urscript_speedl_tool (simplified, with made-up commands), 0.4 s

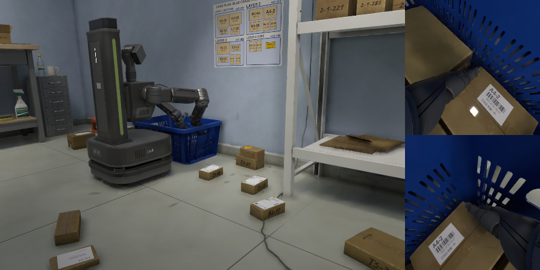R -43 531 2255, -33 63 70, 72 65 -25, 30, tips 58 74 73, 27 112 90, 5 122 93, -18 114 89, -40 96 78. L -113 532 2322, 70 65 -29, 29 -63 -72, 29, tips 58 -74 73, 28 -109 92, 5 -121 93, -18 -114 89, -40 -95 78. Base. Camera 673, -1 22 97, 100 3 0

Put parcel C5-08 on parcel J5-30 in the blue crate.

right: speedl(in_tool([0.058, -0.087, -0.085, 0.00, 0.00, 0.00]), a=5)
right: rq_move(156)
right: set_thumb([0.000, 0.000, 0.000])
right: set_index([0.000, 0.003, -0.003])
right: set_middle([0.000, 0.000, 0.000])
right: set_ring([0.000, 0.000, 0.000])
right: set_little([0.000, 0.000, 0.000])
left: speedl(in_tool([0.058, 0.086, -0.088, 0.00, 0.00, 0.00]), a=5)
left: rq_move(157)
left: set_thumb([0.000, 0.000, 0.000])
left: set_index([-0.004, -0.007, -0.005])
left: set_middle([0.000, 0.000, 0.000])
left: set_ring([0.000, 0.000, 0.000])
left: set_little([0.000, 0.000, 0.000])
set_base([0.000, 0.000, 0.000])
